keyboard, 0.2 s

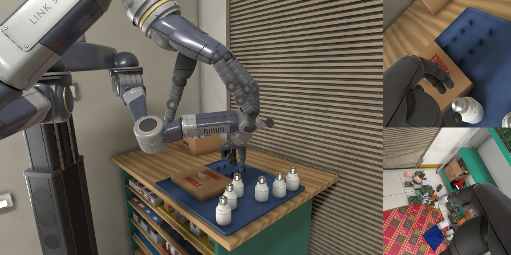R 20 75 360, 0 100 0, 98 0 -21, 96, tips 15 -12 123, 21 106 124, 4 106 125, -13 107 122, -28 104 102. L 155 382 874, 8 100 3, 37 0 -93, 38, tips 14 -21 125, 24 -74 126, 6 -74 126, -10 -40 66, -21 -39 59. Base. Camera 510, -1 25 97, 100 4 0

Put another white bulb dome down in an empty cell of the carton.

L> f14 w1 x1
